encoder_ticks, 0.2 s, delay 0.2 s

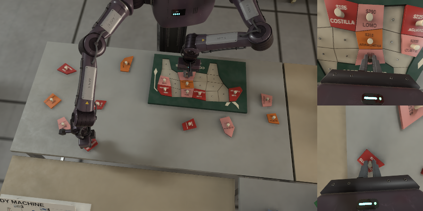R joints 85 43 -125 37 -62 27 4, 557 -525 22, 0 0 -100, -100 4 0, 12. L joints 89 8 -117 120 -66 -14 3, 263 11 30, 0 0 -100, -28 -96 0, 12. Torso joints 741. Base. Camera 1060 -284 1345, -44 8 -90, 16 99 1
3018,2539,628,2469,1344,2355,2093,12,3064,2143,715,3416,1294,1886,2081,12,741,0,0,2048

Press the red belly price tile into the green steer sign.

3028,2545,629,2479,1337,2351,2091,0,3066,2145,716,3419,1292,1888,2082,30,741,0,0,2048
